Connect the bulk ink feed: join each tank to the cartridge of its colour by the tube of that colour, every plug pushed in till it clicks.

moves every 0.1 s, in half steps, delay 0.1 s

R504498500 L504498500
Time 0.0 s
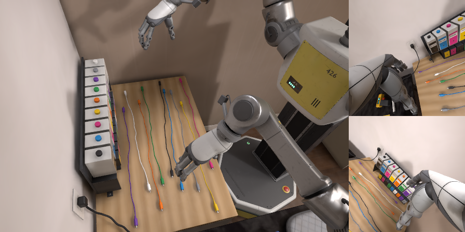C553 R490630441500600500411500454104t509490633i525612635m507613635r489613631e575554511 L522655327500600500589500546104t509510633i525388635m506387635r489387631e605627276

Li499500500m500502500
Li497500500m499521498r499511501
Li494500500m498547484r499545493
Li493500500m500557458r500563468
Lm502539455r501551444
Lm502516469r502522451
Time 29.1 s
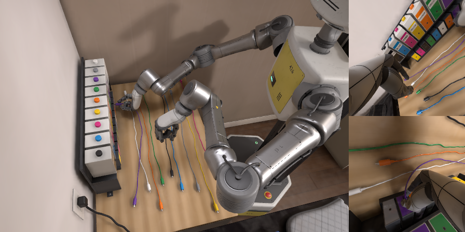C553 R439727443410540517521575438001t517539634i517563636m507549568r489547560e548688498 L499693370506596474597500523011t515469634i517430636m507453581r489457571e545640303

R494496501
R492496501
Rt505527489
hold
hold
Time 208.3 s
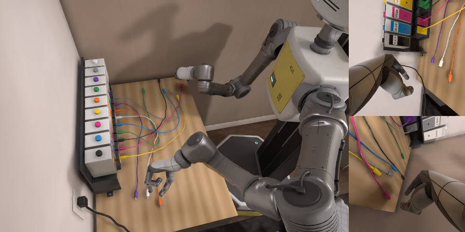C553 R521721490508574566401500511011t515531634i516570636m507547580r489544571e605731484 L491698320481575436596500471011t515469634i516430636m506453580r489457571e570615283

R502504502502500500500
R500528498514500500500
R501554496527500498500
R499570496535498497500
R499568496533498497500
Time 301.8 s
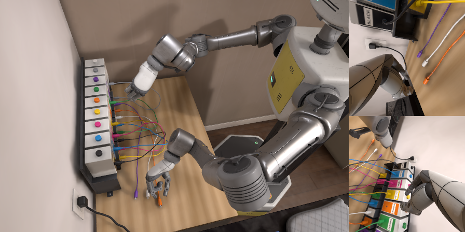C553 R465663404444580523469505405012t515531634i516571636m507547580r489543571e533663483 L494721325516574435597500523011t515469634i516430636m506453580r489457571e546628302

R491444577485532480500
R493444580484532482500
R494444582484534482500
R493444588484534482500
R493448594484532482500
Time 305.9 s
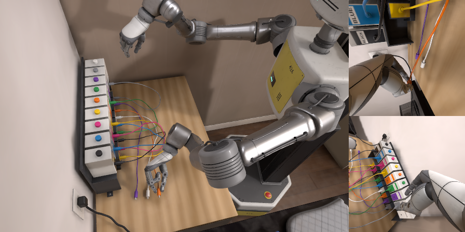C553 R462646444482597518427499432012t515531634i516571636m507547580r489543571e533655499 L492719331513553416599499515002t516463634i517439636m507452573r489456565e537633316

L542432575495530493500t502480493i504520492m500500497r500499497
L552448586495532493500t502477491i504522490m500500497r500499497
L560464591495534491500t503475490i504525489m500500497
L563474594493536491500t503473489i501528487m500499498r500499499e478490551
L566484592493536491500t503473489r500499499e475496561
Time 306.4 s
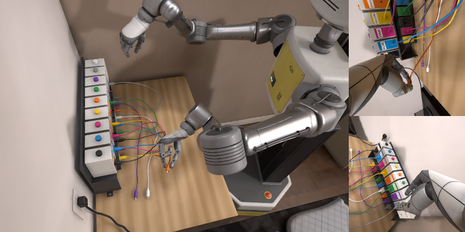C553 R462646444482597518427499432012t515531634i516571636m507547580r489543571e533655499 L503705351491550414599493486001t516462634i518439636m507452569r489455561e535622320

L565488594493538491500t504473489e474502567
L557488595495536491500t504473489e476502571
L547490598495538491500t504473489e477500574
L528488599495538491500t504473489e482492572
L510486600495538491500t504473489e486484567
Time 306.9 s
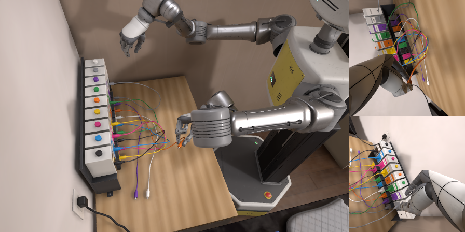C553 R462646444482597518427499432012t515531634i516571636m507547580r489543571e533655498 L515702375466547419588485454001t516462634i519439636m507451568r489454560e529621336

L484486597495536491500t504473489e492474555
L463486590495536491500t504473489e499470538
L442486579495538491500t504473489e504462517
L430486569497538492500e508462503
L417486559497538492500e509466491
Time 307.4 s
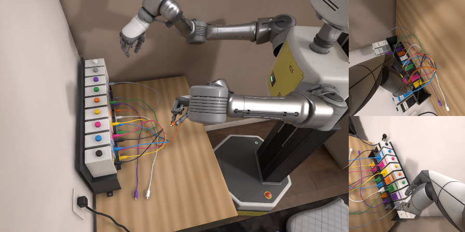C553 R462646444482597518427499432012t515531634i516571636m507547580r489543571e533655499 L506698399445546431567475430001t516462634i519439636m507451568r489454560e528615350

L409486554497538492500e508474483
L406488547497538492500e507482477
L403492543499536492500e506488485
L400496538499534494500
L397500530499532494500
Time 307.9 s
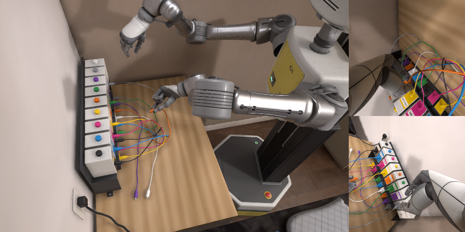C553 R462646444482597518427499432012t515531634i516571636m507547580r489543571e533655499 L483696413429549449540468414001t516462634i519439636m507451568r489454560e529607349

L395510513499528494500
L396520495499524496500e494534483
L402526482500516498500e493538489
L412524477
R502498500 L426516479
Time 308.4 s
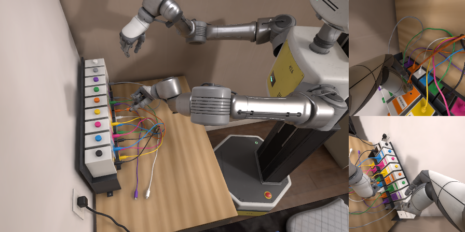C553 R462646444482597518427499432012t515531634i516571636m507547580r489543571e533655499 L457701415423551462522465409001t516462634i519439636m507451568r489454560e529612347

L442510482
L465502487
L487500492i504527487
Lt505479492i502521491m500500499
Lt505487496i501512495
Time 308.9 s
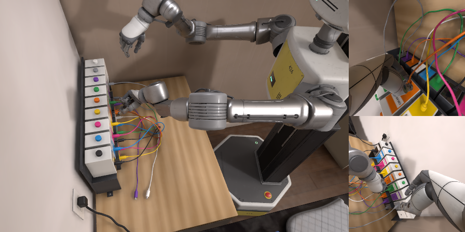C553 R462646444482597518427499432012t515531634i516571636m507547580r489543571e533655499 L446703412422551463522466409001t516463634i517439636m507451568r489454560e528617347

Lt505487496
Lt505487496
Lt505488496
L500500498t505488496
Lt505488496
L502498498t505488497
Lt505487497i502513496
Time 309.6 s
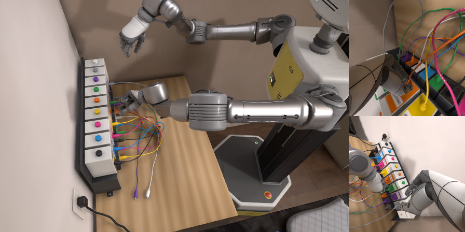C553 R462646444482597518427499432012t515531634i516571636m507547580r489543571e533655499 L446703412422551463522466409002t516463634i517438636m507451567r489454560e528617346

Lt505487496
L500498500t505487496
L496496499t505488496
L494494501500500498500t505488496i502514495
L494494499t505488496
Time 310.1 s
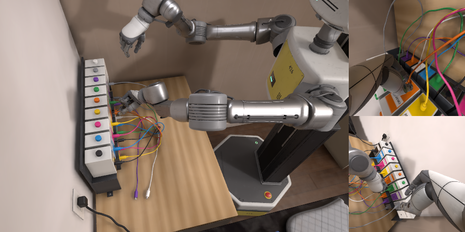C553 R462646444482597518427499432012t515531634i516571636m507547580r489543571e533655499 L446703412422551463522466409001t516462634i517438636m507451567r489454560e528617346

L496496499t505488496
L496498499t505488496
L498498500t505488496
L498498500t505488496
Lt505488496
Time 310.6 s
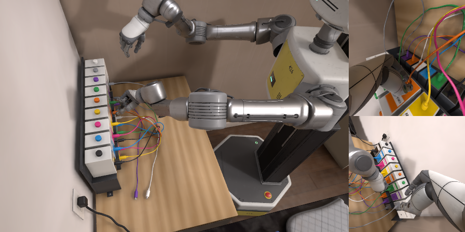C553 R462646444482597518427499432012t515531634i516571636m507547580r489543571e533655499 L444703412423552463521466409002t516463634i517438636m507451567r489454560e528617347

L500498498t505488496
L500498498t505488496
L498498498t505488496
Lt505487496i502514495
L498498498t505483495i503517494
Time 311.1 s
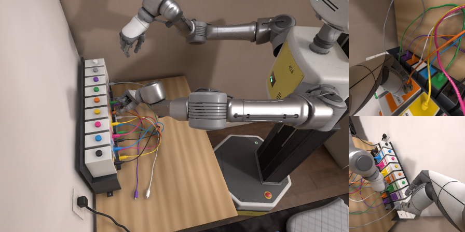C553 R462646444482597518427499432012t515531634i516571636m507547580r489543571e533655499 L444703412423552463521466409002t516463634i517438636m507451567r489454560e528617347

L499498496t506481493i504520492
L497498495t506478492i504523490
L497498495t506476490i504526488
L494498497t506474489i502529485
L494498497t507474490i502529486
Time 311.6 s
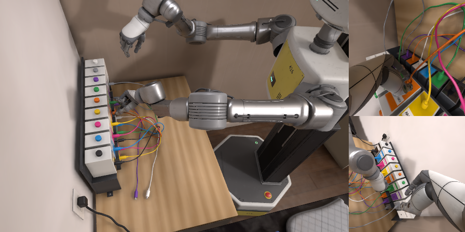C553 R462646444482597518427499432012t515531634i516571636m507547580r489543571e533655499 L443702411423551463521466409001t517462633i522438636m507451567r489454560e528617347

L495498495t506474489i504528487
Lt507473489i505527487
Lt507473489
Lt507473489
L495498495t507468485i506533483m500500501
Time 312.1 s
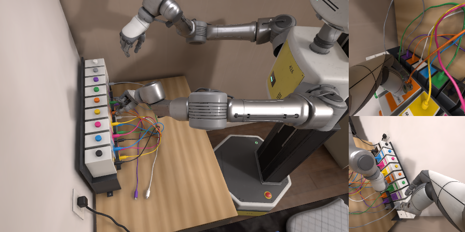C553 R462646444482597518427499432012t515531634i516571636m507547580r489543571e533655499 L443702411423552463521466408001t517462634i518439636m507451567r489454560e528617347

L491498493t508466484i507534482
L489498490t508466484
L488496488t508466484
L486496488t508466484
L484496486
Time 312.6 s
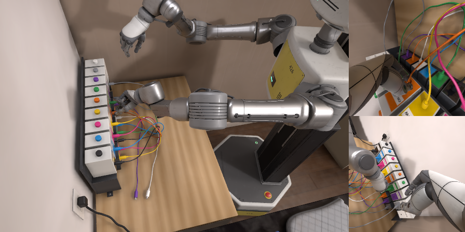C553 R462646444482597518427499432012t515531634i516571636m507547580r489543571e533655499 L443702411423552463521466408000t517461634i517439636m507451568r489454560e528617347

L482496485
Lt504467484i507535481
Lt504467484
Lt504467484
Lt504467484
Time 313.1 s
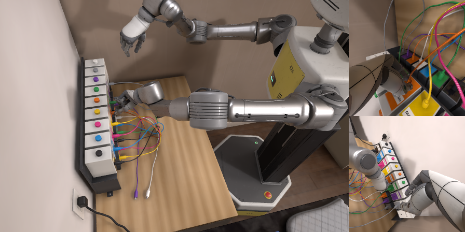C553 R462646444482597518427499432012t515531634i516571636m507547580r489543571e533655499 L442702411423552463520466408000t517461633i518439636m507451568r489454560e528617347

L484498486t504467484
L482498485t504467484
Lt504467484
L482498483t504467484
Lt504467484
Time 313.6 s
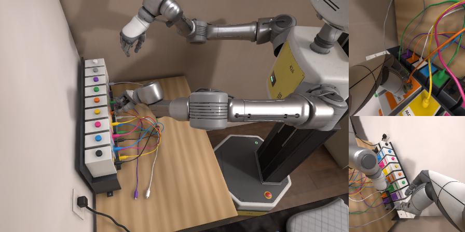C553 R462646444482597518427499432012t515531634i516571636m507547580r489543571e533655498 L441702411423552463520466408000t517461633i518438636m507451568r489454560e528618347

Lt504467484
Lt504468484
L490498488t504468484
L495498491t504468485
L501498496t504468485
L506500499t504467485
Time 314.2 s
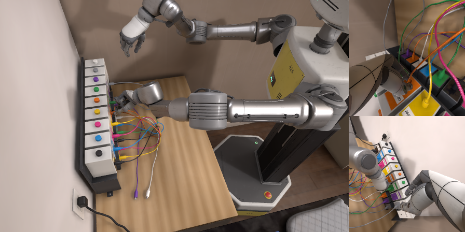C553 R462646444482597518427499432012t515531634i516571636m507547580r489543571e533655498 L441702411423552463521466408000t517461633i518438636m507451568r489454560e528618347

L508500499t504467484
L508500499t504467484
Lt504467484
Lt504467484
Lt504467484
Lt502479492i504523490
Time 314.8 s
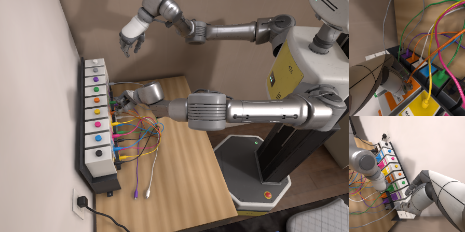C553 R462646444482597518427499432012t515531634i516571636m507547580r489543571e533655498 L442702411423551463521466409000t517461633i518438636m507451568r489454560e527618347

L506498499t500496499i500504499
L504498499t500501500i501500500
Li501500500
L508494501t500500499i500500499
L517488507t500501499i500500499e501488508
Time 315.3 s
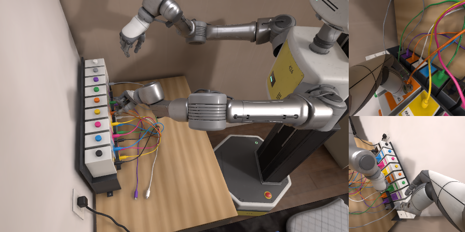C553 R462646444482597518427499432012t515531634i516571636m507547580r489543571e533655499 L442702411423551463521466409004t516463634i518436636m507451568r489454560e528618347

L529476510t500504500i500497499e503476507
L542464514t499506501i499493500m500499503r500502504e506466503
L554458502502494500500i499494500m500501507r500503507e510462489
L563458473506484501500i499497500m500501504r500503507e515464468
L563468440508476501500m500501507r500501506e520470448
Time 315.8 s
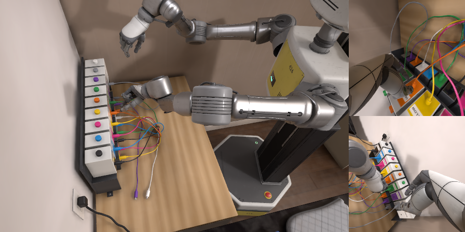C553 R462646444482597518427499432012t515531634i516571636m507547580r489543571e533655499 L452695412424552461524467409012t515469634i517429636m507452573r489456565e529610346

L557478415512470502500r500500504e522482434
L548486404512466502500m499501505r500499503
L543492397512464502500m499500502
L539496398514462502500m500500502r500500501
L535498400514462502500e527502437
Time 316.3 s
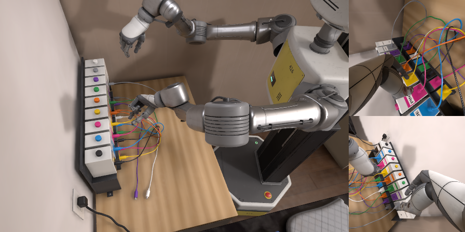C553 R462646444482597518427499432012t515531634i516571636m507547580r489543571e533655499 L465691390435555448548477415012t515469634i517429635m506453579r489456571e535606329

L533498400514460502500m500500501
L532500402512460502500
L532502404514460502500
L530506403514462502500e529510450
L530512403512462502500e529510452
